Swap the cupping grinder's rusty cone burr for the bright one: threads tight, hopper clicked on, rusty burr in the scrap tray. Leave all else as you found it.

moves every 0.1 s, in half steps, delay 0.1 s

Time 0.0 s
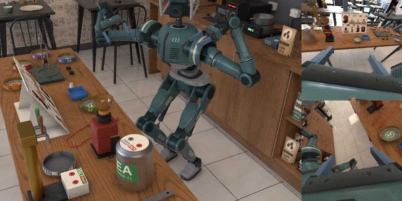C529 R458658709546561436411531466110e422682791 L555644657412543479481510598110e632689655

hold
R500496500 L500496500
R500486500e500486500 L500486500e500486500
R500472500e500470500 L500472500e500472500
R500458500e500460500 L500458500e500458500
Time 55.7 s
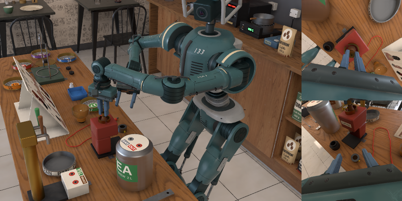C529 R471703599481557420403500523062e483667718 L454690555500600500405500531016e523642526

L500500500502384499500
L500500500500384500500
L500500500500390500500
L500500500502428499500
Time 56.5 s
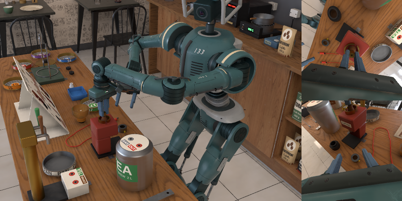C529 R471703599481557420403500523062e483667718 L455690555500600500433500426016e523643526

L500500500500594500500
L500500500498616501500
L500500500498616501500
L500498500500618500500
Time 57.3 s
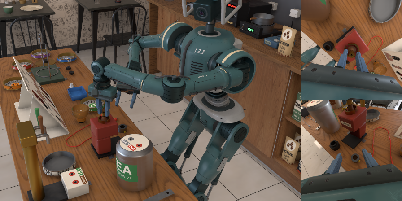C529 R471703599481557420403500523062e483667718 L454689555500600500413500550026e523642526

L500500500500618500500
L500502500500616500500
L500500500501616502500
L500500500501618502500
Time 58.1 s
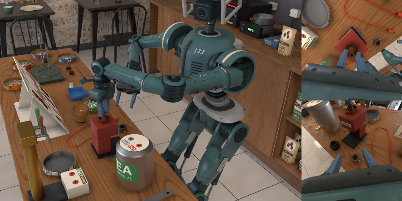C529 R471703599481557420403500523062e483667718 L454690555500600500559500581026e523641526

L500500500500616500500
L500500500500616500500
L500500500498618501500
L500500500498618501500
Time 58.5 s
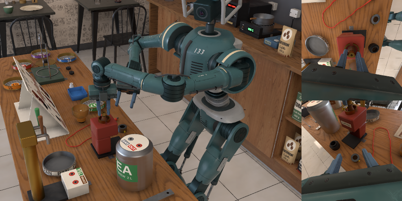C529 R471703599481557420403500523062e483667718 L454690555500600500599500511026e523641526

L500500500500618500500
L500500500500616500500
L499500498500610500500
L500500500500572500500
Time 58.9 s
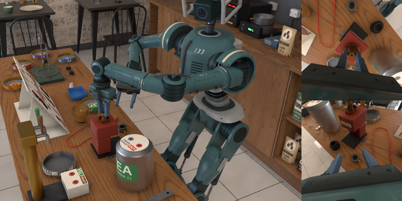C529 R471703599481557420403500523062e483667718 L454690555500600500575500434026e523640526

L500500500500528500500
hold
hold
L500500500500500500474
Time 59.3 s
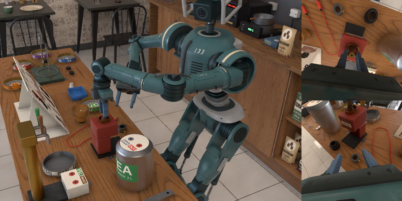C529 R471703599481557420403500523062e483667718 L454690555500600500550500413026e523640526

hold
hold
hold
L500500500500492500500
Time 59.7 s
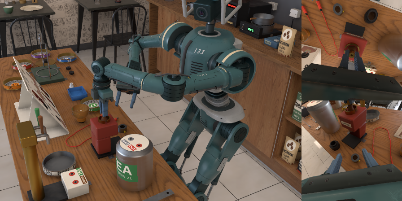C529 R471703599481557420403500523062e483667718 L454690555500600500550500413017e523640526

L500500500500454500500
L500500500500412500500
L500500500500388500500
L500500500500384500500e502508499
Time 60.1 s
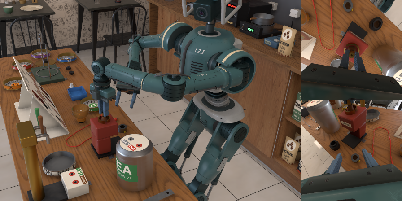C529 R471703599481557420403500523062e483667718 L454690555500600500574500433017e523640526

L500500500502384499500
L500500500502384499500
L500500500502384499500
L500500500500384500500
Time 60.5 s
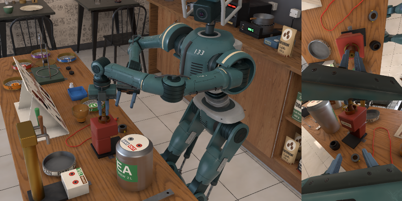C529 R471703599481557420403500523062e483668718 L454690555500600500598500519017e523641526

L500500500500384500500
L500500500500384500500
L500500500502384499500
L500500500502384499500
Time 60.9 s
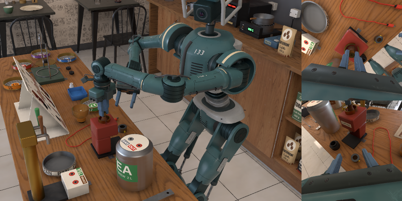C529 R471703599481557420403500523062e483668718 L454690555500600500552500585017e523641526

L500500500502384499500
L500500500500384500500
L500500500502382499500
L500500500502384499500
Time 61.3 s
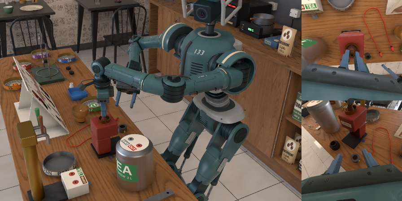C529 R471703599481557420403500523062e483668718 L454689555500600500473500596017e523642526

L500500500502384499500
L500498500502384499500
L500498500502384499500e498508501
L500496500502384499500
